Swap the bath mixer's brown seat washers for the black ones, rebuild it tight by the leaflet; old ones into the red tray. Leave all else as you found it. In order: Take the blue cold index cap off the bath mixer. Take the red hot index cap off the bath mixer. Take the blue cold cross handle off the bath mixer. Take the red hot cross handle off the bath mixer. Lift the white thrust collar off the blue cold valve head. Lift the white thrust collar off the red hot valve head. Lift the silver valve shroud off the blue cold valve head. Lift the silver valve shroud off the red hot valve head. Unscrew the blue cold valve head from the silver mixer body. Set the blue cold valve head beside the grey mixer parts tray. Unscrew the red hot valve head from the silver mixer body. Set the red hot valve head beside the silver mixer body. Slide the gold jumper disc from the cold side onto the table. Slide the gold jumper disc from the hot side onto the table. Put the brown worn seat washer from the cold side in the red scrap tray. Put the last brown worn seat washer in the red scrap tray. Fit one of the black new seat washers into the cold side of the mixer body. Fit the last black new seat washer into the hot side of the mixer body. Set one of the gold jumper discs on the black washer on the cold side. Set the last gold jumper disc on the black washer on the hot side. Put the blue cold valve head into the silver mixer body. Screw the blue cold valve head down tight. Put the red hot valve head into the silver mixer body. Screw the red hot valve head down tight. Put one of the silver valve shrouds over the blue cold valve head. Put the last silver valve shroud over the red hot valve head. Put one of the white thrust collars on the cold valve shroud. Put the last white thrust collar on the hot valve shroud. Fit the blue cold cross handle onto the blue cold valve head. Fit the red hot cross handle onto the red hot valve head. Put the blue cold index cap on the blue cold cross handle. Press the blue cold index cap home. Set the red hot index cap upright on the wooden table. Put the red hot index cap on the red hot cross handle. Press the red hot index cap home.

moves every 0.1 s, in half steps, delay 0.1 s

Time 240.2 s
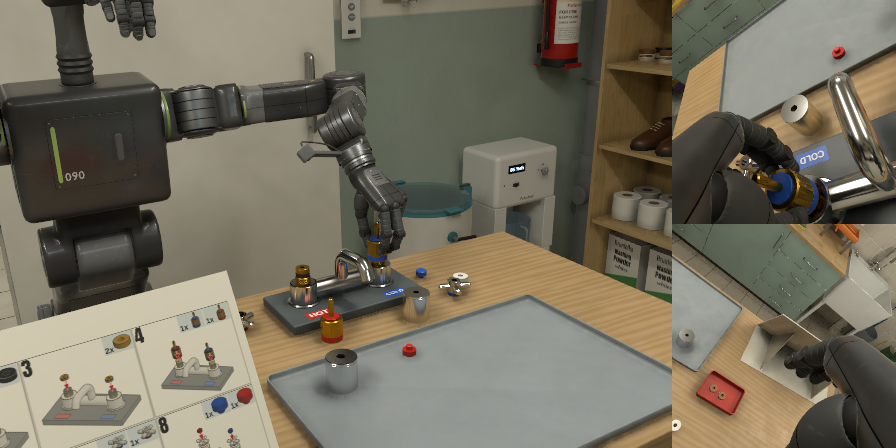C520 R429516500500600500546500411096t515488623i521606624m504606625r487607622l472604602e350508508 L514615536500600500433500574026t515474624i525433625m506433625r490457556l478458551e501563634

L494496501500570500500
L494496501500586500500t503471489m500516493
L494496501500586500500
L494496501500588500500
L494496501499588502500e509490475
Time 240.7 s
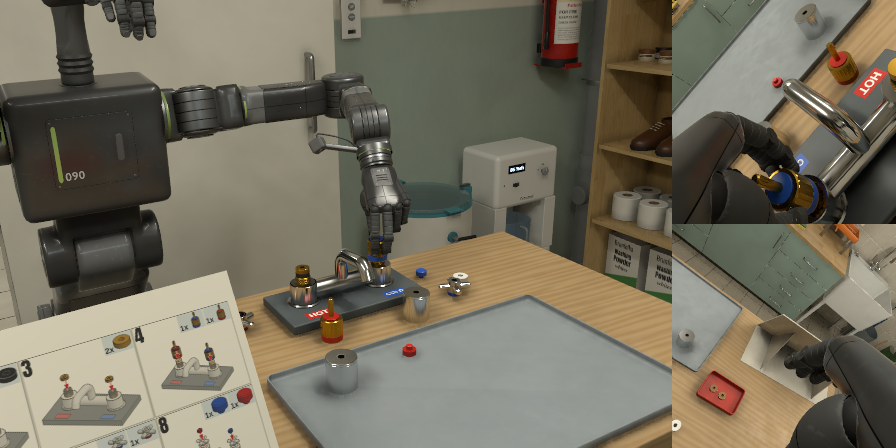C520 R429516500500600500546500411096t515488623i521606624m504606625r487607622l472604602e350508508 L514615536500600500488500599026t515474624i525433625m507433625r490457556l478458551e500564637

L494496501499588502500
L494496501500592500500
L494496501500598500500e515488426
L494496501500602500500
L494496501499598502500t504475492i497513496m499512495
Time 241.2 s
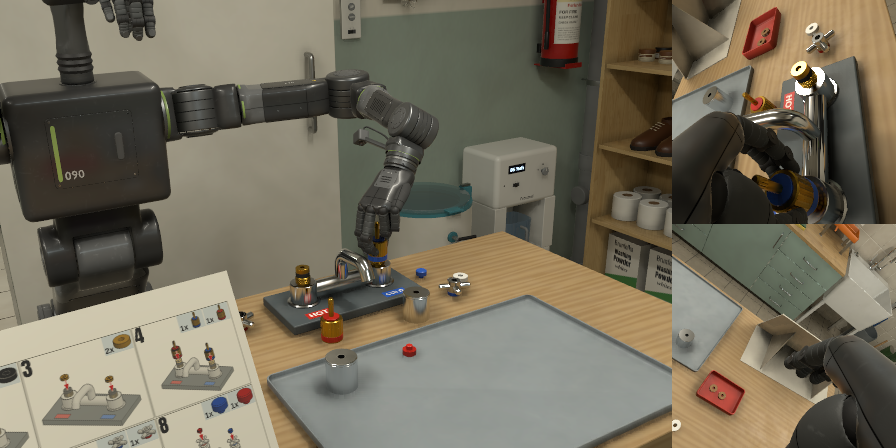C520 R429516499500600500546500411096t515488623i521606624m504606625r487607622l472604602e350507508 L514615536500600500564500577026t514475624i525434625m507433625r490457556l478458551e503562625

L494496501499564502500t501490498i499505499m500505499
L494496501500516500500t499500500i500499500m500499500e501494484
L496496502501460498500t499500500i501498500m500498500
L496498502501414498500t499500500i500498500m500497500
L496498502501396498500t501500500i500497500m500497500
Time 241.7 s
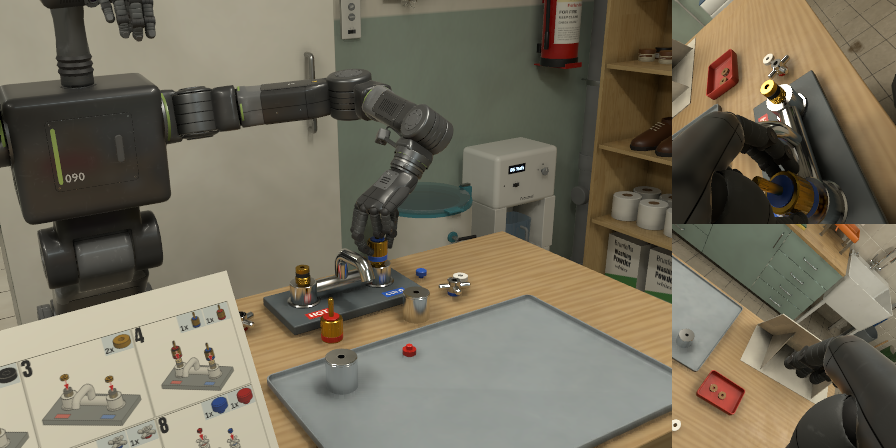C520 R429516499500600500546500411096t515488623i521606624m504606625r487607622l472604602e350508508 L514615536500600500577500564031t513478624i525432625m507432625r490457556l478458551e504561617

L496496502500396500500t501503499i500495500m500495500r500501501l500500501
L498496499498402499500t501503500i500495500m500495500r500502504l500502504
L498496499498408499500t501502500i499497500m500497500l500501503
L498496499498416499500m499500500r500501506l501501504e491502535
L498496499498416499500t500499500m500501500r500501505l500500503
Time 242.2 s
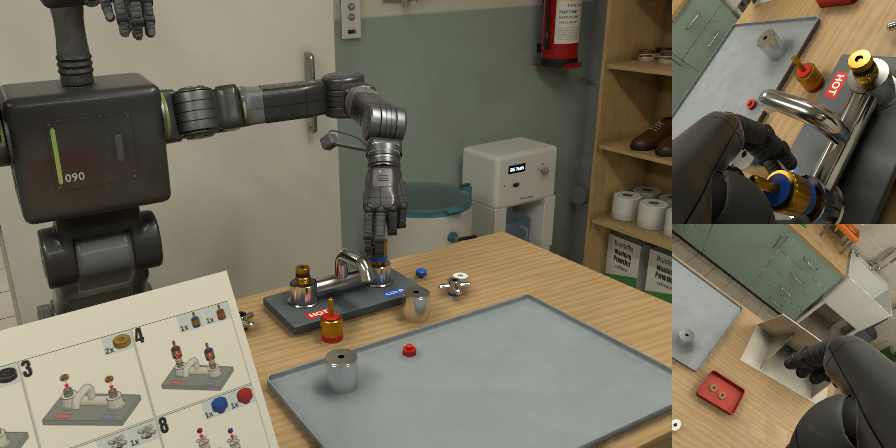C520 R429515500500600500546500411096t515488623i521606624m504606625r487607622l472604602e350508508 L513615536500600501500499600039t515481624i524427625m507425625r490459559l478459554e501564635

L496496499500414500500t500499500m500501500r500501504l500500503
L497498501500414500500r500500502
L498498499500410500500r500500502l501500501
Re503502502 L498498499500402500500l501500501e513478447
L498498499501396498500
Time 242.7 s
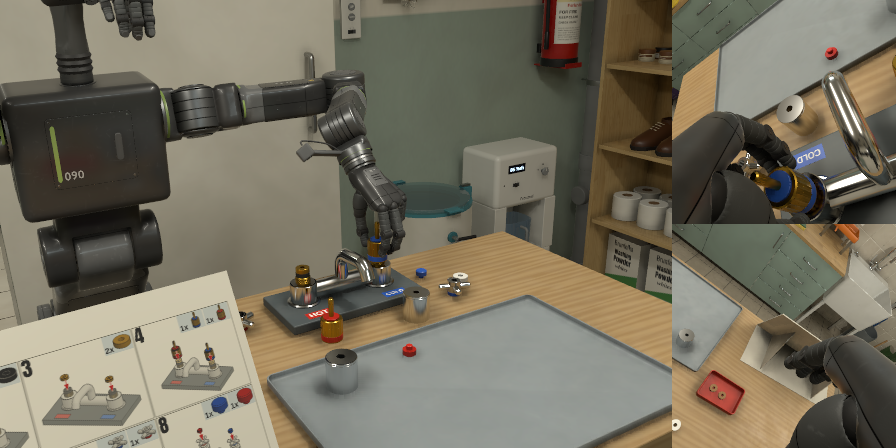C520 R429515500500600500546500411096t515488623i521606624m504606625r487607622l472604602e350508508 L513615536499600500430499571038t515480624i524427625m506426625r490460565l478459557e501563634

L500496500501390498500l500501501
L498498499503386499500e506468389
L498498499503386499500
L497496501503386499500l501501501
L496498502503390499500t500498500i500503500m500502500e491486404
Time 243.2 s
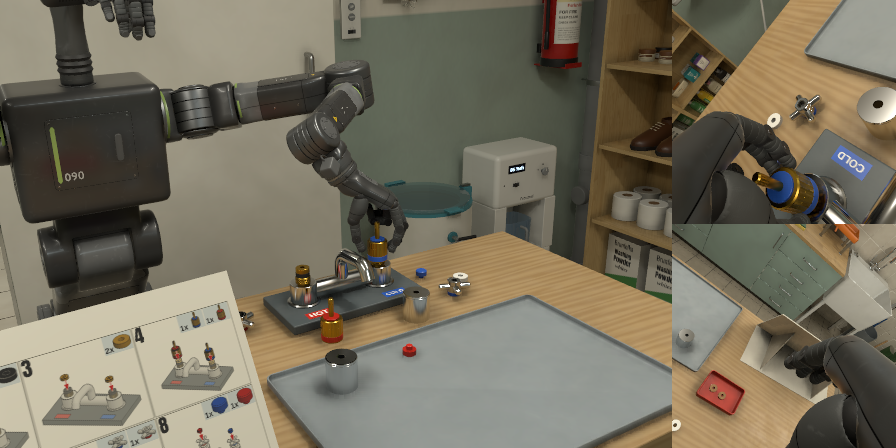C520 R429515500500600500546500411096t515488623i521606624m504606625r487607622l472604602e350508508 L514615536500600499402499481038t515480624i524427625m506426625r490460566l478460559e504556611

L496498502503424499500t500493500i500508500m500508500
L497496501503462499500t500489500i500512500m500512500
L496496502502488501500t500489500i500500499m500511500
Lt501492498i499505498m500503498r500500499l500500499
Lt503480493i498511496m499508495r500500497l500500498
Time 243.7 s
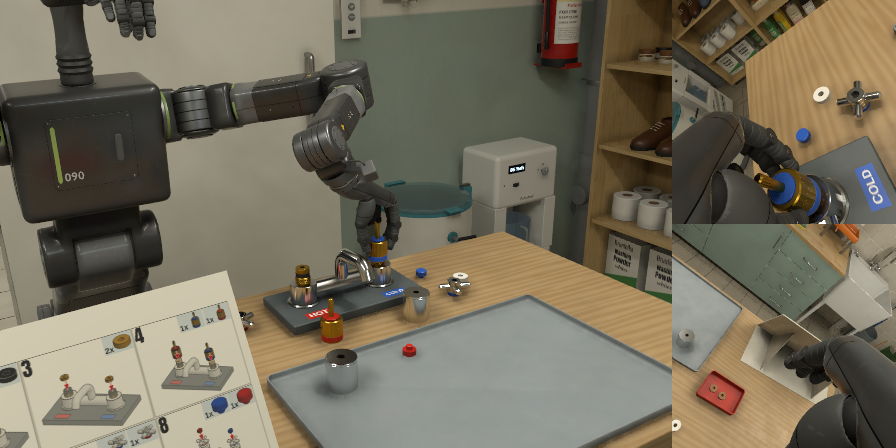C520 R429515500500600500547500411096t515488623i521606624m504606625r487607622l472604602e350508508 L514615536500600500421500439029t515475625i524431626m507432627r490460566l479461559e503554597

Lt503475490i498514496m499512493l501500497
Lt503477492m499511495r500500497
Lt502481494i498512497m499509496r500500497l501499497
L497496501500506500500r500500497
L497496501500542500500t502480494r500500497l500500498
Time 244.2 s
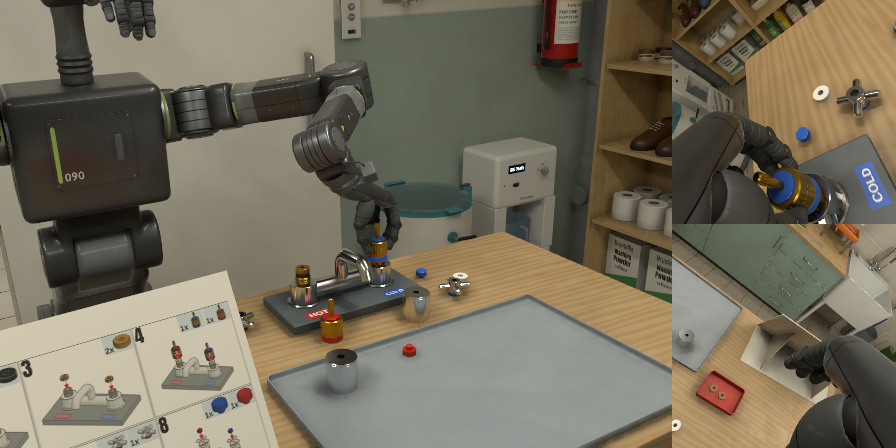C520 R429516500500600500546500411096t515488623i521606624m504606625r487607622l472604602e350508508 L513615536500600500421500439027t515474624i524431625m506432625r490460561l479460555e503554597

L497496501499584502500t502478493i498513497m500510496r500499497l500500498e508500568
L497496501499608502500l500500498
L497496501499614502500t502477492i499514496m500511496r500499498l500499498
L496498499498618499500r500499498e498526613
L496498499498616499500t502474491i498516496m500512495l500499499
